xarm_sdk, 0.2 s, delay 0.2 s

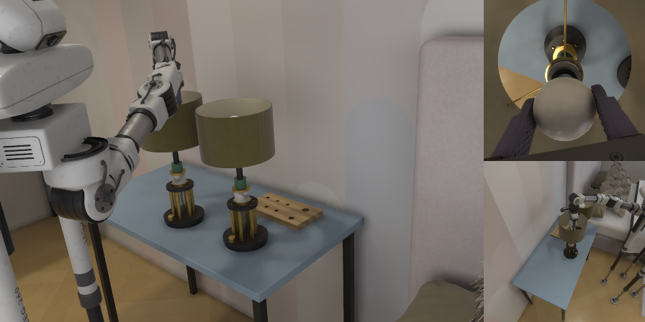R 278 670 417, -1 1 -100, 100 -6 -1, 58. Base. Camera 658 -878 802, -9 93 -35, 99 7 -8
arm.set_servo_cartesian([278.2, 670.4, 416.8, -179.6, -0.3, 86.6])
arm.set_gripper_position(449)
base.move(0.0, 0.0, 0.0)

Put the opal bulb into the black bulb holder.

arm.set_servo_cartesian([277.5, 670.1, 407.7, -179.5, -0.4, 86.6])
arm.set_gripper_position(420)
base.move(0.1, 0.1, 0.0)
